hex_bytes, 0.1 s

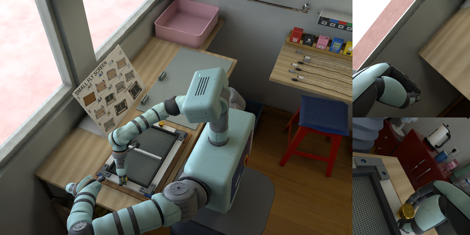R -234 1324 801, 0 100 0, -1 0 -100, 28, tips 12 19 105, 18 59 106, 3 60 105. L -413 1258 681, -8 100 4, 90 9 -42, 0, tips 12 -35 104, 18 -42 105, 4 -41 105. Base. Camera 1384, 0 75 66, 100 0 0

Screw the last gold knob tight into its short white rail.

7F87FD8008038015D9BAD8008008008008008008008008007FB801800800800800FFF800800800800800800800800800800800800
